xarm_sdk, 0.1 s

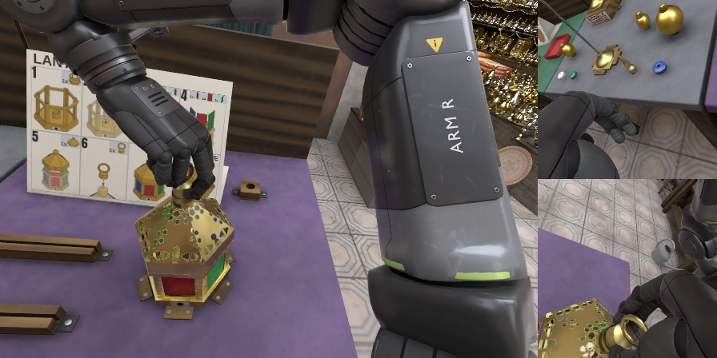R 411 -194 221, 0 0 -100, -91 -41 0, 18, tips 15 30 124, 25 62 126, 6 63 125, -10 43 55, -22 42 50. L 494 361 204, 0 0 -100, -100 0 0, 48, tips 15 -15 125, 24 -78 126, 6 -78 125, -10 -41 66, -22 -39 59. Base. Head -46 30. Camera 165 -64 458, 48 -62 -62, -70 -70 15
right.set_servo_cartesian([411.2, -193.7, 220.7, 179.9, -0.1, -65.6])
right.set_gripper_position(162)
right.move_thumb(15.1, 29.5, 124.3)
right.move_index(24.9, 62.4, 125.5)
right.move_middle(6.0, 63.2, 125.0)
right.move_ring(-10.1, 43.4, 55.4)
right.move_little(-21.9, 41.6, 50.5)
left.set_servo_cartesian([494.4, 361.3, 204.0, -180.0, 0.0, -89.8])
left.set_gripper_position(422)
left.move_thumb(14.8, -15.4, 124.5)
left.move_index(23.9, -78.1, 125.5)
left.move_middle(6.2, -78.1, 125.4)
left.move_ring(-9.8, -40.6, 65.9)
left.move_little(-21.6, -38.8, 59.3)
base.move(0.0, 0.0, 0.0)
head.move(-46.0, 30.4)

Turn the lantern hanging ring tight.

right.set_servo_cartesian([410.8, -194.1, 221.9, 179.8, -0.1, -65.1])
right.set_gripper_position(30)
right.move_thumb(16.6, 44.6, 119.7)
right.move_index(23.1, 54.2, 123.0)
right.move_middle(6.0, 58.6, 123.4)
right.move_ring(-10.2, 43.7, 55.2)
right.move_little(-21.2, 40.8, 51.1)
left.set_servo_cartesian([494.4, 361.7, 203.6, -180.0, 0.0, -89.8])
left.move_thumb(15.4, -16.0, 124.4)
left.move_index(23.8, -77.5, 125.5)
left.move_middle(6.2, -77.6, 125.4)
left.move_ring(-9.8, -40.6, 65.5)
left.move_little(-21.6, -39.1, 58.6)
base.move(0.0, -0.1, 0.0)
head.move(-45.8, 30.4)
